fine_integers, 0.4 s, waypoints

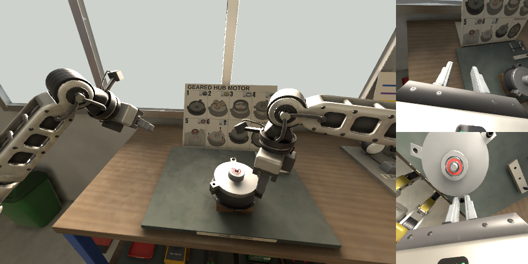R 420 -128 124, 0 0 -100, 89 -45 0, 14. L 536 218 215, 65 -28 -71, -39 -92 0, 44. Base. Camera 130 9 442, 86 8 -51, 10 -100 0
42025,-12758,12400,-26766,-16416,-86,1379,53626,21820,21484,27139,-5525,11271,4377,0,0,0

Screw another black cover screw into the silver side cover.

42059,-12735,12439,-17133,-26283,-78,1379,53627,21823,21478,27141,-5524,11267,4377,-15,-2,-2
